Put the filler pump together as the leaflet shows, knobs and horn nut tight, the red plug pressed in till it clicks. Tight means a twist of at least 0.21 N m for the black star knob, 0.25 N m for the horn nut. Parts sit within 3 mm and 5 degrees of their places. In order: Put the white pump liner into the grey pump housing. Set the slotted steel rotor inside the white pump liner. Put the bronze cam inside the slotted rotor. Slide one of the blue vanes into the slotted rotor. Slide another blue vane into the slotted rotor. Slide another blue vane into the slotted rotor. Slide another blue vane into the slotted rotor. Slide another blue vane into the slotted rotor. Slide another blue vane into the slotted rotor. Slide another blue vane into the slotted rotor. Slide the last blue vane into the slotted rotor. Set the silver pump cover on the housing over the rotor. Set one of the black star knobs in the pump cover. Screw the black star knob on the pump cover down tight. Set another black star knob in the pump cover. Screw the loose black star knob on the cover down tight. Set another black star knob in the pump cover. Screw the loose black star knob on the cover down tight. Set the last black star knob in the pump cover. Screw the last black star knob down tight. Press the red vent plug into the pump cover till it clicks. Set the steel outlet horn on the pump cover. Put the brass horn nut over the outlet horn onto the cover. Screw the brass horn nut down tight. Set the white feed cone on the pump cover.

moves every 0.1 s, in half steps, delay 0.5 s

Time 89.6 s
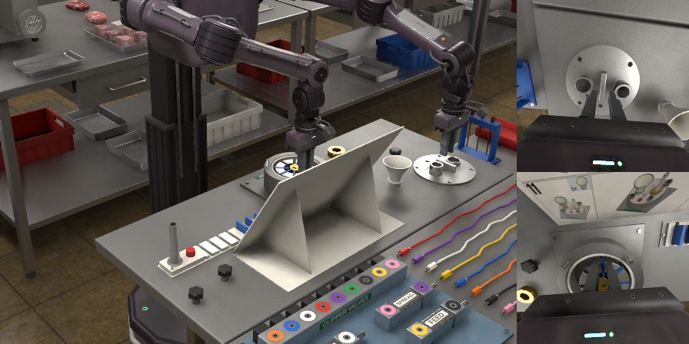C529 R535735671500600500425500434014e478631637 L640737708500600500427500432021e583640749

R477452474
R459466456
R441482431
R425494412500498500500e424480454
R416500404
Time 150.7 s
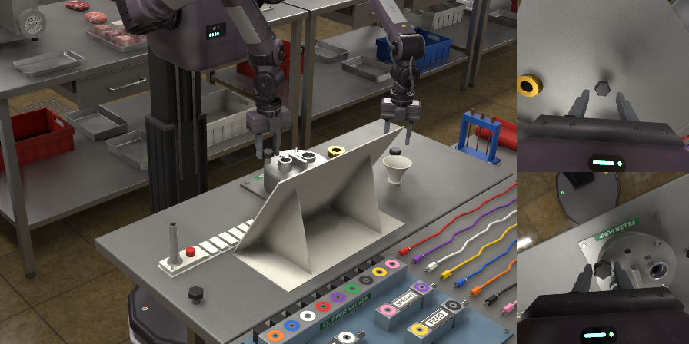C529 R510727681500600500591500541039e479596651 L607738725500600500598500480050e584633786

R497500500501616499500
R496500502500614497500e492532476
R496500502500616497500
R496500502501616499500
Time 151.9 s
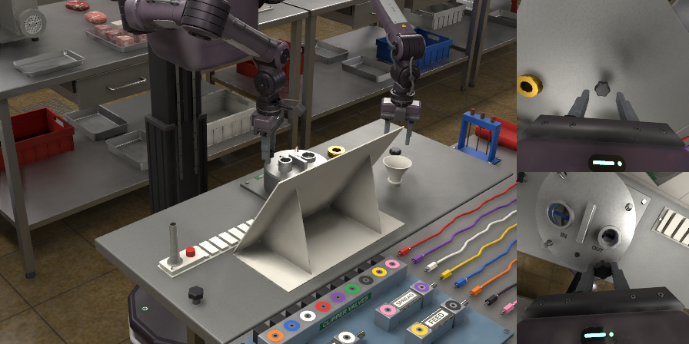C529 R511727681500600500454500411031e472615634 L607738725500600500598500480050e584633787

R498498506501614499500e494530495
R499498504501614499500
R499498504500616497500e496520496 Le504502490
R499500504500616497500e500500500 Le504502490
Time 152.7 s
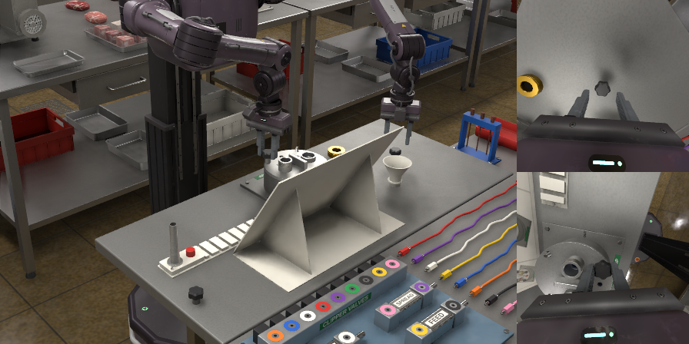C529 R510728681499600500422500563031e468629629 L607738725500600500598500480050e584633787

R500498503499522499500
hold
hold
R499498501499500499510
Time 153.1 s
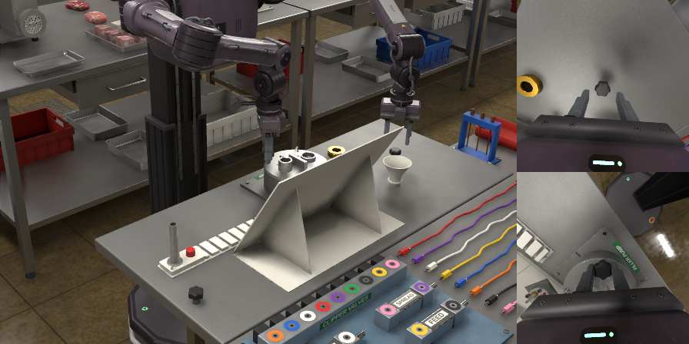C529 R510728681499600500508500600031e467630629 L607738725500600500598500480050e584633787

R499498501499492499509
R499498501499450499500
R500498503499406499500
R499500501499388499500e512474511
R497500500500384500500
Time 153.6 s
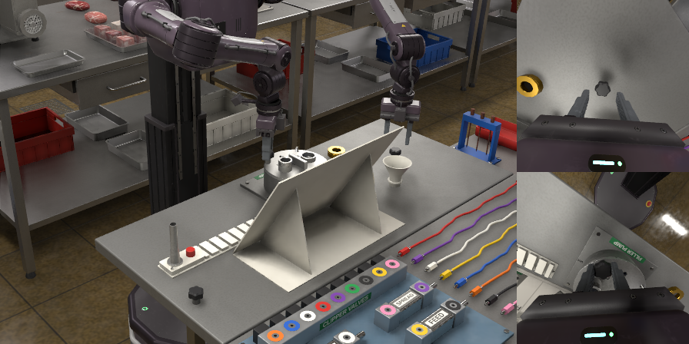C529 R510728681499600500518500598031e468630629 L607738725500600500598500480050e584633786

R496498499500384500500e511468512
R496498499500384500500
R497498500500386500500
R497498500500386500500e512468516
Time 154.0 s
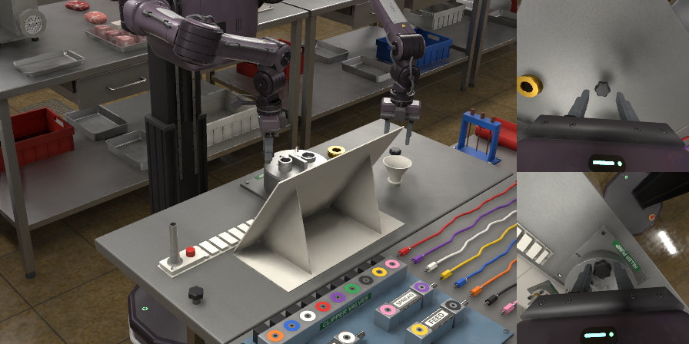C529 R510728681500600500482500598040e469628629 L607738725500600500598500480050e584633786

R497498500500384500500
R497500500500384500500
R497500500500386500500e514468520
R497498500499386499500
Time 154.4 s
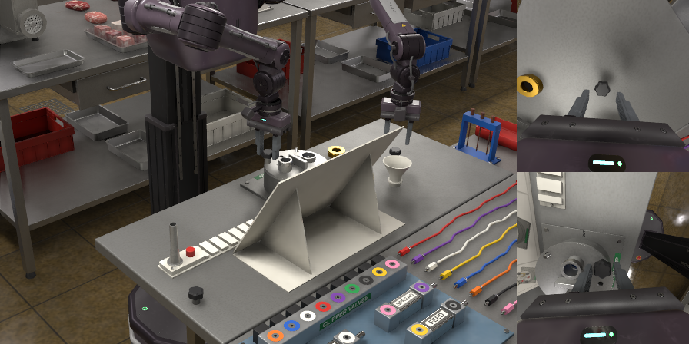C529 R510728681500600500407500538040e471620632 L607738725500600500598500480050e584633786

R497498500499386499500
R497500500500386500500e511470523
R497498500500384500500
R497498500500384500500
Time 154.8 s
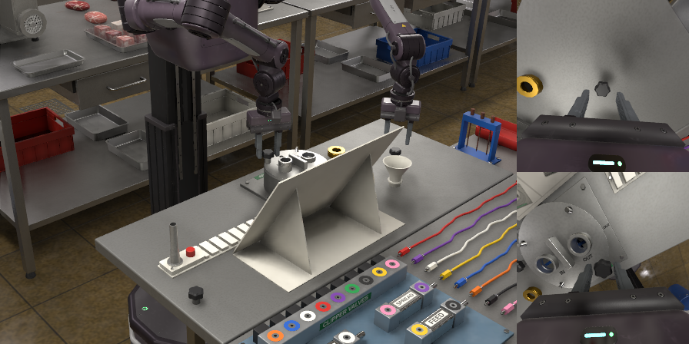C529 R510728681500600500412500452040e474612636 L607738725500600500598500480050e584633786

R496498502500386500500e513468533
R497500500500386500500
R497498500499384501500
R497498500500384500500e505490515
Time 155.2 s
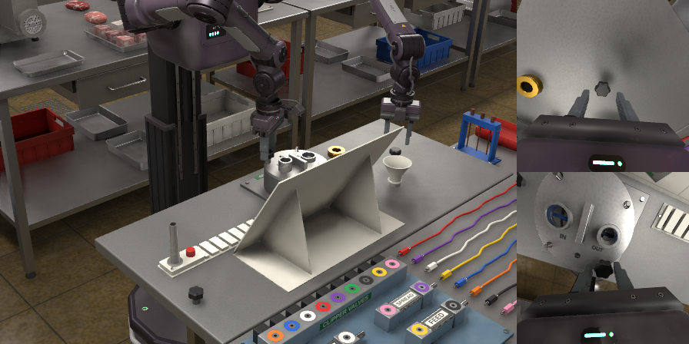C529 R510728681500600499471500404040e476606640 L607738725500600500598500480050e584633786

R497498500500386500500e501500501
R496500499500386500500e501500501
R497500500500386500500e501504499
R497498500500394500461
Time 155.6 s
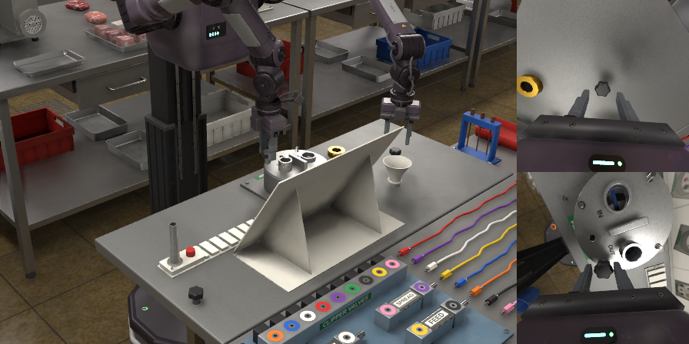C529 R510728681500600500556500417040e478599647 L607738725500600500598500480050e584633786

R497498500500432500500
R497500500499484501500
R499500501500546500500
R497498500501594499500
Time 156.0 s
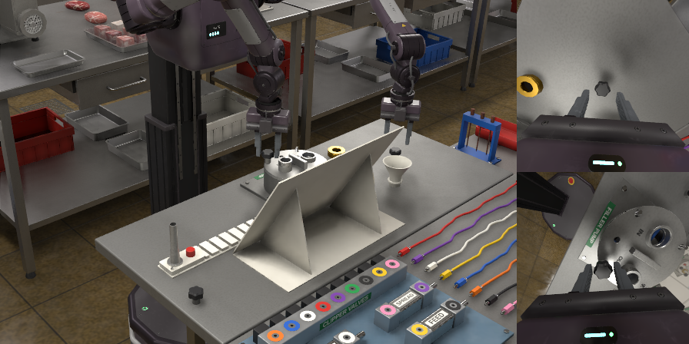C529 R510728681500600500600500491040e479597649 L607738725500600500598500480050e584633786

R497498500501612499500
R497498500501614499500
R497498500500614497500
R497498500499616499500
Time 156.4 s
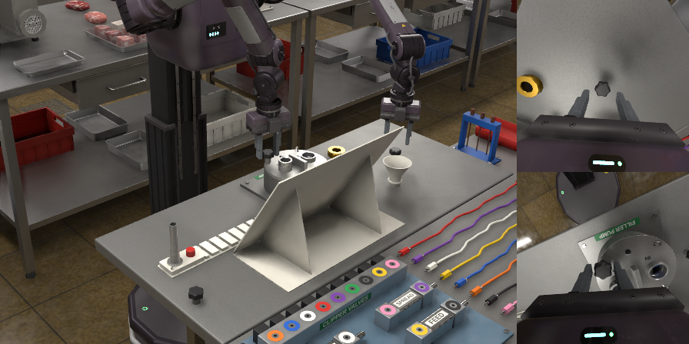C529 R510728681500600499592500540040e480596651 L607738725500600500598500480050e584633786

R497498500501616499500
R496498502500614497500e489532477
R496498502499614499500
R496498502500616500500
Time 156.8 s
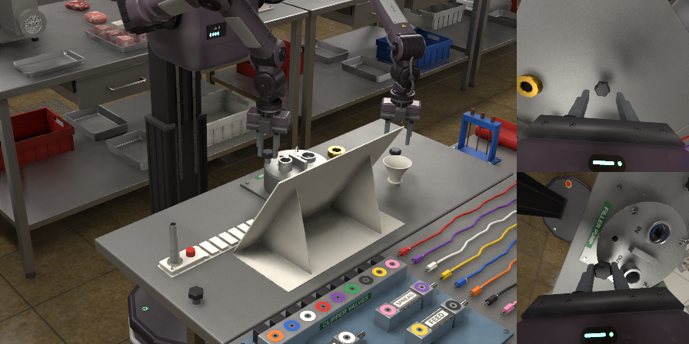C529 R511728681500600500588500453031e476605642 L607738725500600500598500480050e584633786

R495498503499616499500e490532481
R495498503499614499500
R495498503500614500500e492528488
R495498503501614499500
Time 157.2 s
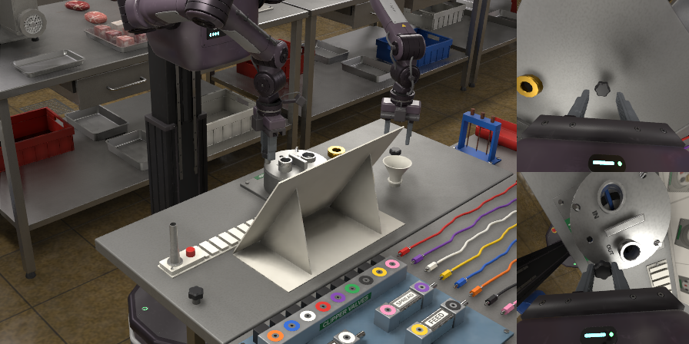C529 R511728681500600500530500405031e474610637 L607738725500600500598500480050e584633786

R496498504501616499500
R496498504501616499500e492530491
R496498504501614499500
R498498506501614499500
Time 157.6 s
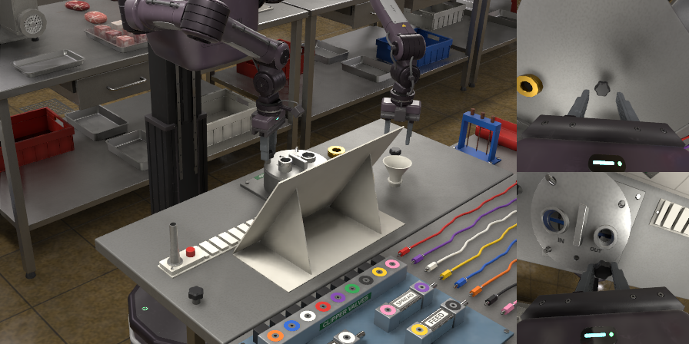C529 R511728681500600500436500423031e471619632 L607738725500600500598500480050e584633786

R498498506501616499500e493532493
R499498504500616497500e497520497
R499498504500614497500e501502499
R499498504500614497500e501500499
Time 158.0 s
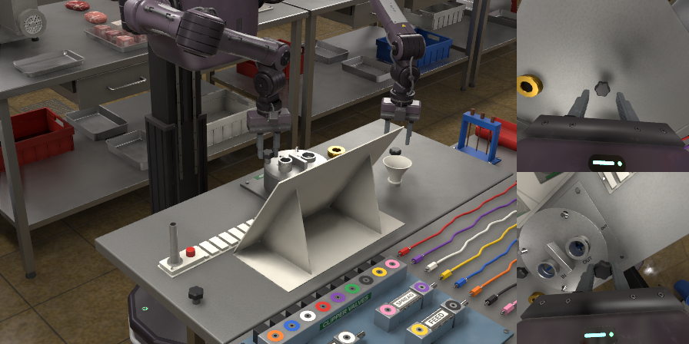C529 R510728681500600499400500491031e469625630 L607738725500600500598500480050e584632786

R500498503500614497500e503492503 Le502504494
R500498503500608497500e503498503
R500498503500566497500
R500498503499522499500
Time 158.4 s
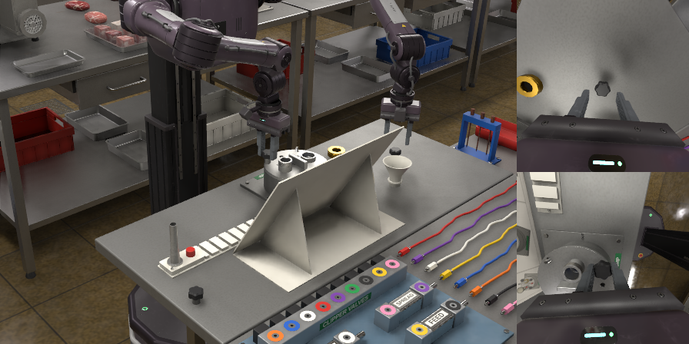C529 R510728681499600500438500579031e468631629 L607738725500600500598500480050e584632786

R500498503499504499500
hold
R500498503499498499510
R500498503499498499509
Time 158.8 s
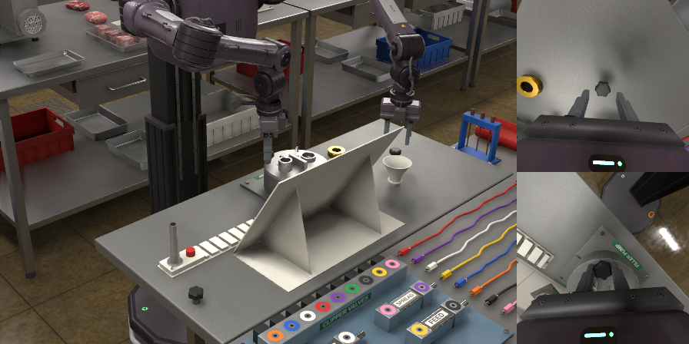C529 R510728681499600500514500599031e467631629 L607738725500600500598500480050e584632786

R500498503499492499500
R499500501499450499500
R496500499499406499500e509476508
R496498499500388500500
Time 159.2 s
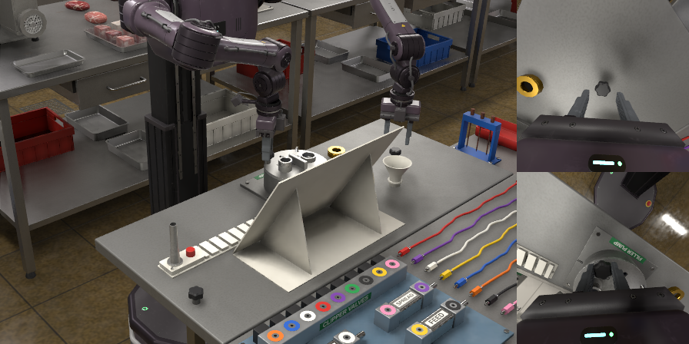C529 R510728681499600500519500598031e467631629 L607738725500600500598500480050e584632786

R497498500500386500500e510468509
R497498500500386500500
R497500500500386500500
R497500500500384500500e511468512
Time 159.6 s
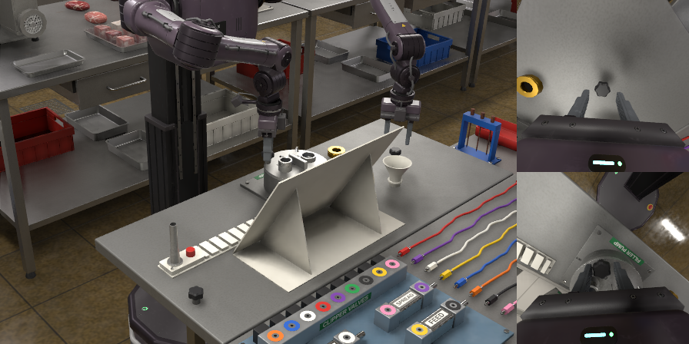C529 R510728681500600500492500600040e469628629 L607738725500600500598500480050e584633786

R497498500499384499500
R497498500499386499500
R497498500500386500500e512466519
R497498500499384501500
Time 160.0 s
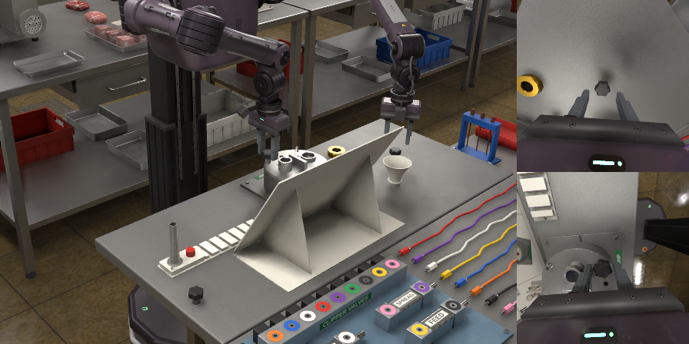C529 R510728681500600500418500557040e470622631 L607738725500600500598500480050e584632786

R497498500499384501500
R497500500500386500500e511466523
R496500499500386500500
R497498500500384500500
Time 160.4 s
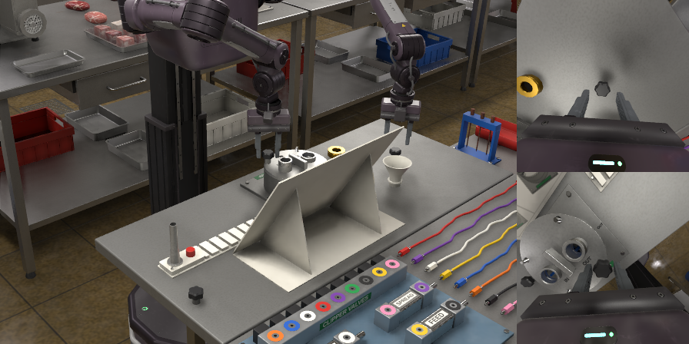C529 R510728681500600500401500484040e472616634 L607738725500600500598500480050e584632786

R497498500500384500500
R497498500500386500500e513470530
R497498500500386500500
R497498500500384500500
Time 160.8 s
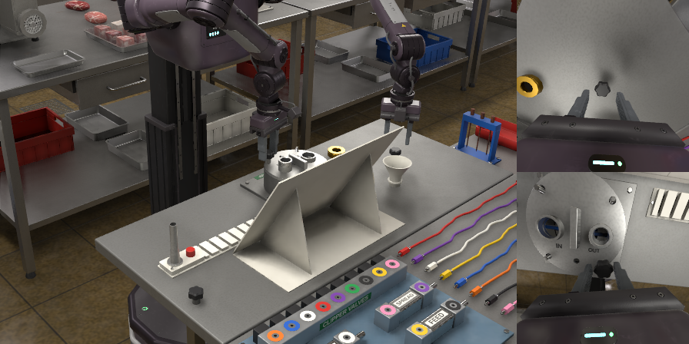C529 R510728681500600499451499413040e475608639 L607738725500600500598500480050e584632786

R497500500500384500500e507490517
R497500500500386500500e501504499
R497498500500386500500e501502501
R497498500500386500500e501502501
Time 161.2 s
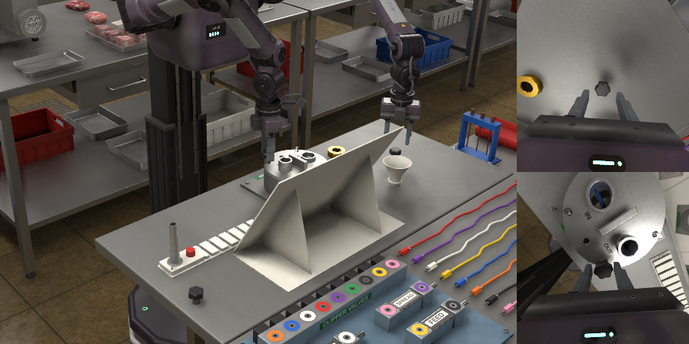C529 R510728681500600499536499407040e478601645 L607738725500600500598500480050e584632786

R497500500499392501461
R497500500500434500500
R497498500500486500500
R497498500500546500500
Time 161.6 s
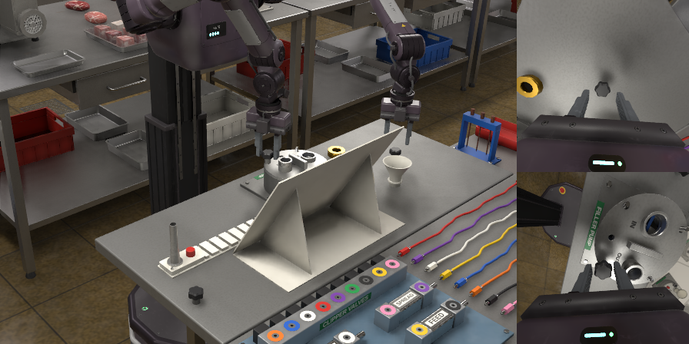C529 R510728681500600500595500470040e479598648 L607738725500600500598500480050e584632786

R497498500500592500500
R497498500500612500500
R497498500501616499500
R497498500501616499500
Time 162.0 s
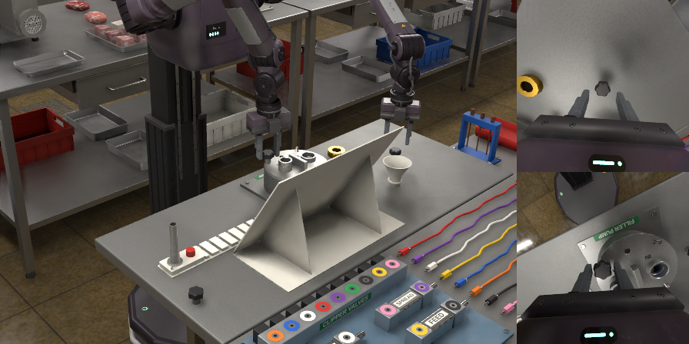C529 R510728681500600500591500541032e480596650 L607738725500600500598500480050e584632786

R496498502501614499500
R496498502501614499500
R496498502500616497500e490530481
R496498502500616497500
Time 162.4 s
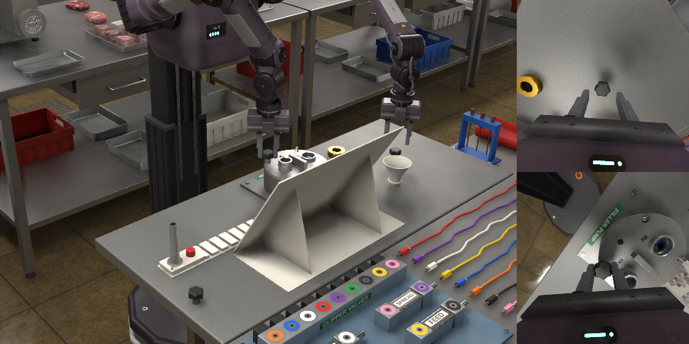C529 R510728681500600500596500473031e477603643 L607738725500600500598500480050e584632786

R496498502500614497500
R496498502499614499500
R496498502500616500500e492530485
R497498503500616500500
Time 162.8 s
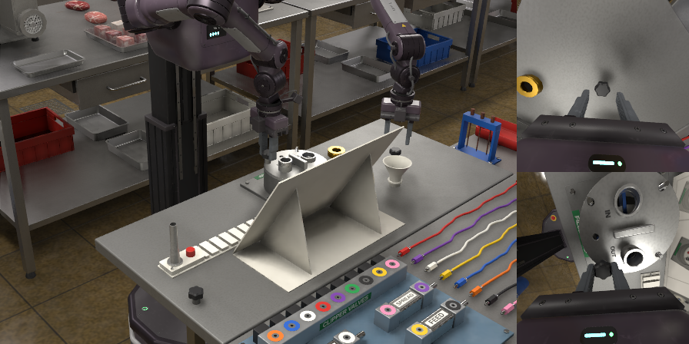C529 R511728681500600500550500413031e475609638 L607738725500600500598500480050e584632786

R497498503500614500500
R497498503500614497500e491530489
R497498503500616497500
R497498503501616499500
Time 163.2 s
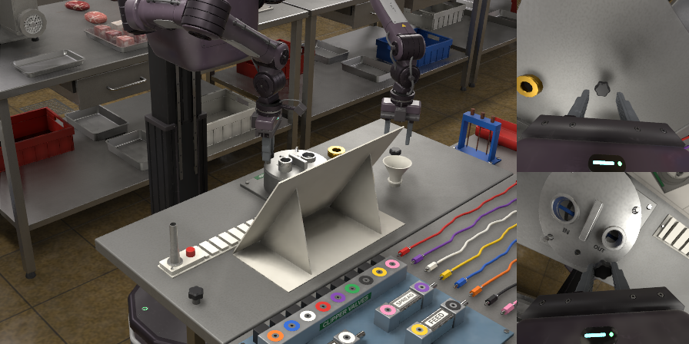C529 R511728681500600500464500407031e472616634 L607738725500600500598500480050e584632786

R497498503501614499500e493528493 Le502500494
R497498503501614499500
R499498504500616497500e496522496
R499498504500616497500e501502501 Le500508497
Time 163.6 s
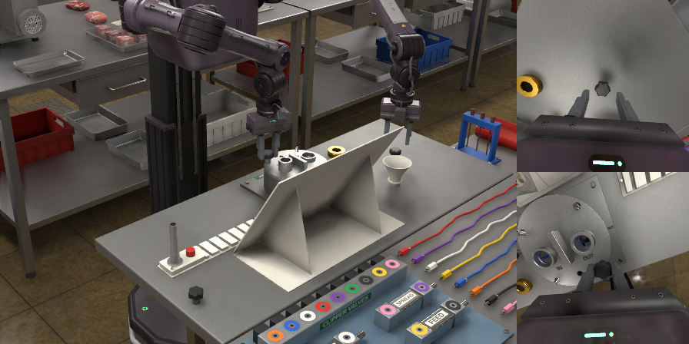C529 R510728681500600500405500469031e470623631 L607738725500600500598500480050e584632786

R499498504500616497500e500500500 Le501510496
R499498504500614497500e501498499
R499498501500606497500e501498499
R499498501500566497500
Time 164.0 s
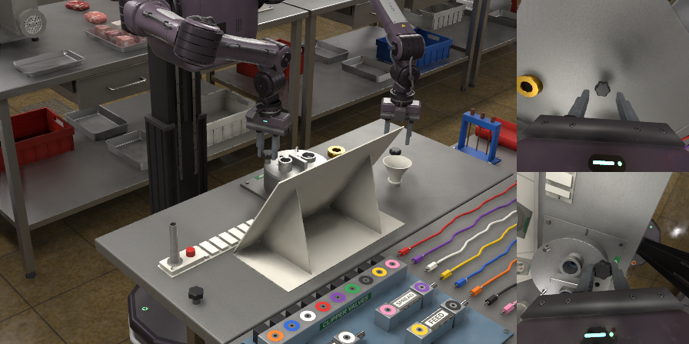C529 R510728681499600500416500554031e468630629 L607738725500600500598500480050e584632786

hold
R499498501499504499500
hold
hold
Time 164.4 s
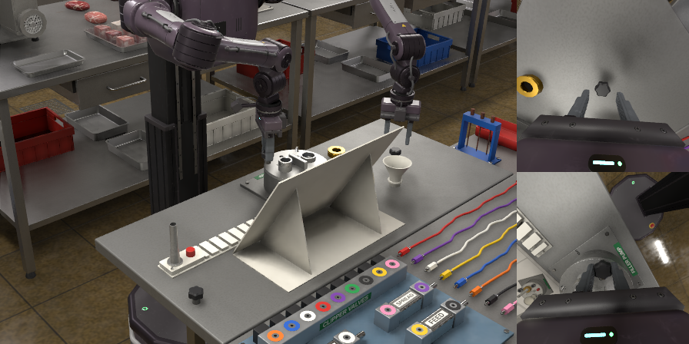C529 R510728681499600500489500599031e468631629 L607738725500600500598500480050e584633786

R499498501499500499510 L497514500
R499498501499492499509 L497532500
R499498501499450499500 L496538502
R499498501499406499500e509472505 L499534501
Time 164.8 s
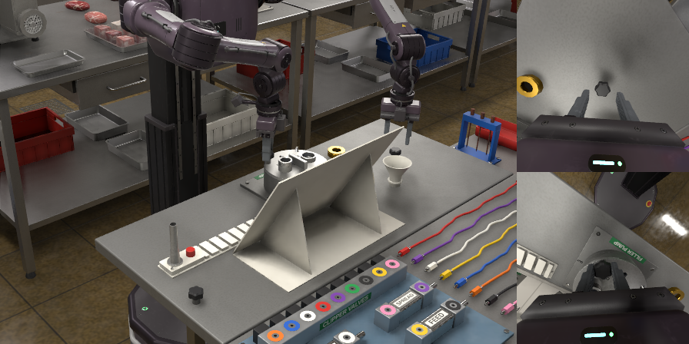C529 R510728681499600500519500598031e468631629 L607738725500600500598500480050e584633786

R497498500499388499500 L496520502
R497498500499386499500
R494500500500384500500e512470513 L497498500
R496500499499384501500
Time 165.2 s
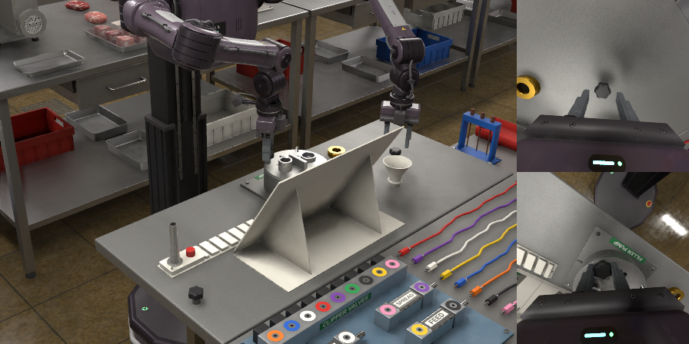C529 R510728681499600500517500599031e468631629 L607742725500600500598500480050e584634785

R497498500500386500500
R499498501500386500500e511470512
R497498500500386500500
R497498500500386500500e512466519
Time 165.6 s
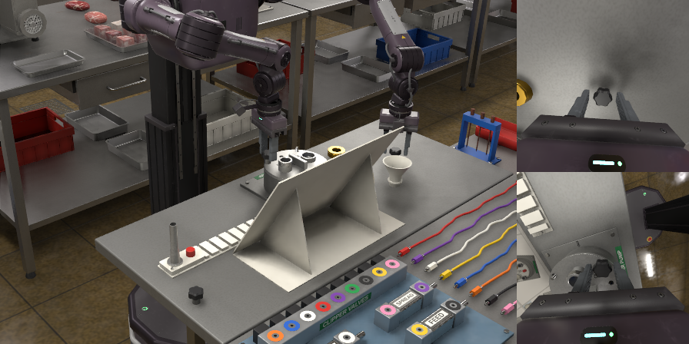C529 R510728681500600500433500574040e470623631 L607747725500600500598500480050e585636783

R497500500500386500500
R497498500500386500500
R497498500500384500500e513468522
R496500499500384500500
